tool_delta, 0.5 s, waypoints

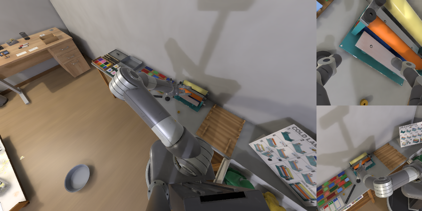R 179 779 641, 46 78 42, 89 -43 -17, 100, tips 0 -68 176, 30 124 157, 0 55 178, -30 122 159. Base. Camera 898, 0 84 54, 100 0 0

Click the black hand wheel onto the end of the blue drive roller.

R481408469490505568461t500517500i500500500m500477500r500503497 B500500500
